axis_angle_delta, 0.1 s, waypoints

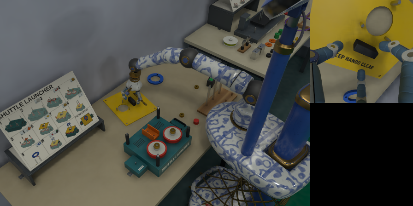R 672 236 805, 10 4 -99, 99 -3 10, 75, tips 0 -46 147, 39 22 146, -39 22 146. Base. Camera -418 936 2022, 56 -44 -70, -62 -78 0

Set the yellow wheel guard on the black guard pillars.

position: -0.1 0.1 -0.9; rotation: 0.20 -0.67 -0.72 0.1; gripper: 6.9; thumb: 0.0 0.5 0.0; index: -0.4 -0.2 0.0; middle: 0.4 -0.2 0.0
base: 0.0 0.0 0.0
